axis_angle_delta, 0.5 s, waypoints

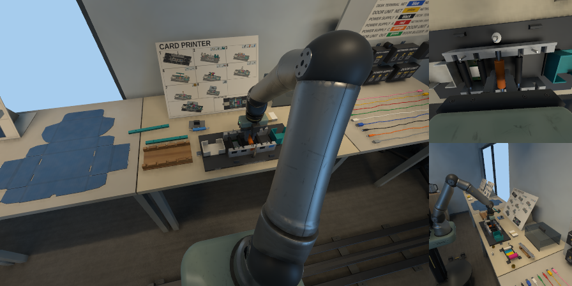R 503 -125 61, 0 0 -100, 0 -100 0, 18. Base. Head -11 50. Camera 8 135 671, 62 -13 -77, -20 -98 0

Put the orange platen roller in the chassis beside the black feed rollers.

position: 0.0 0.0 -1.2; rotation: -0.35 -0.61 0.71 0.1; gripper: 0.0
base: 0.0 0.0 0.0
